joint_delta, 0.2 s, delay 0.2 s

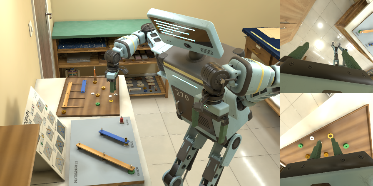R joints 94 119 -85 132 89 -76 -119, 222 -519 82, 1 0 -100, 74 67 1, 33. L joints 1 132 34 84 128 -99 18, 452 418 389, 0 0 -100, 0 -100 0, 110. Torso joints 444. Base. Camera 1245 1063 1067, -54 -70 -47, -79 61 1

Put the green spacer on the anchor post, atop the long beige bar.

R506609442381537539200500 L500501500499500499500500 B500500500
